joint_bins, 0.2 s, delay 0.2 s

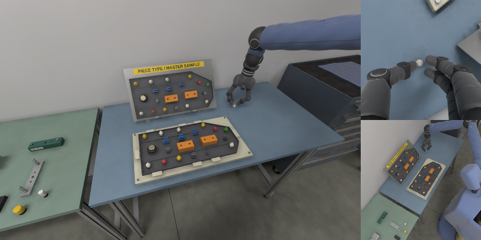R joints 111 41 -124 86 -66 18 72, 881 -354 39, 4 8 -100, 45 89 9, 14, tips 0 -19 176, 15 18 178, -15 18 178. Torso joints 639. Head -2 43. Camera 140 -9 593, 73 -2 -69, -3 -100 0

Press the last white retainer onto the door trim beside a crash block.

126 128 128 128 130 126 128 24 128 128 128 128 128 128 128 128 128 128 128 128
